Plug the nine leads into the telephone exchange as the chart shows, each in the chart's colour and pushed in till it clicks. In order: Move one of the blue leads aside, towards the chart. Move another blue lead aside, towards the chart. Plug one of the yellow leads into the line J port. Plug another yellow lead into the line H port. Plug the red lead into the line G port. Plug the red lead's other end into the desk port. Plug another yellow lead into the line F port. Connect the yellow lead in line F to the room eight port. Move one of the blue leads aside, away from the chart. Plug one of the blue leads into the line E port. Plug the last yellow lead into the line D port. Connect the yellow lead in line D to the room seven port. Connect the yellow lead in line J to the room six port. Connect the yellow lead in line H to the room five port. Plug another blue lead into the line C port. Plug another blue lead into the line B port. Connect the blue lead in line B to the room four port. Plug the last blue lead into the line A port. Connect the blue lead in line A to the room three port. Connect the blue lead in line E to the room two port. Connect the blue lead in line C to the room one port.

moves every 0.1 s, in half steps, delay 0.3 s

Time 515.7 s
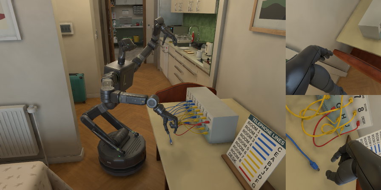C524 R535674493505590457599500511013t515527624i515567625m506543574r490540566l479539559e435626533 L555575698500600500409500541096t515512623i521394624m504394625r487393622l472396602e522585759

R501542509466512498500t501513496i502488496m500500498r500501498l500500498
R501540509467512497500t500501500i500499500m500500501r501500500l501500500
R501538506475508497500t501506499i501495499m500500499r500500498l501500499
R499532503483506499500t499491503i498508503m500500502r500500501l500500501
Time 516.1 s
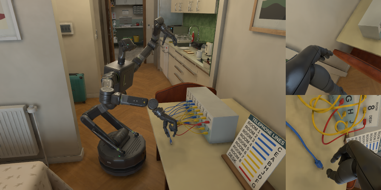C524 R534683494501576436600501502002t515535623i516559624m506544573r490540566l478540559e434629532 L555575698500600500409500541096t515512623i521394624m504394625r487393622l472396602e522585759

R498522501490504499500l500500501
R498514501494502499500t500492502i499506502
hold
R500500500t500499500i500501500
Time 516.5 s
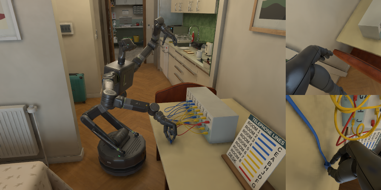C524 R535690495498567426600500497003t515534624i516560625m506544573r490540565l479539558e436633533 L555575698500600500409500541096t515512623i521394624m504394625r487393622l472396602e522585759

hold
Rt500507500i500494500
R498496501t500506500i500495500
Rt500506500i501494500
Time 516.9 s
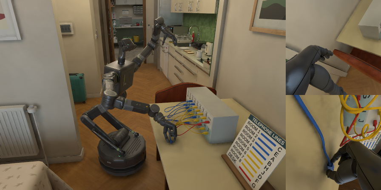C524 R535691494498566425600499497010t515529625i515564626m506544574r490540566l479539559e437634533 L555575698500600500409500541096t515512623i521394624m504394625r487393622l472396602e522585759

Rt500506500i501493500
Rt500506498i501493498
Rt502515494i503484493m500500497r500500498l500500498
Rt503525489i505476488r500500497
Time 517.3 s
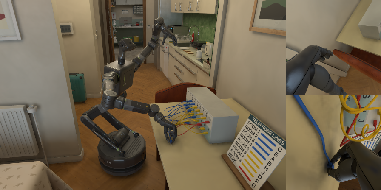C524 R535691494498566425600499497002t515534625i516559626m506544574r490540566l479539559e437634533 L555575698500600500409500541096t515512623i521394624m504394625r487393622l472396602e522585759

Rt504527488i505475487m500500497l501500497
Ri505475488m500500497r500500497
Rm500500497r500500497l501501498
Rt503526489m500500497l500500498
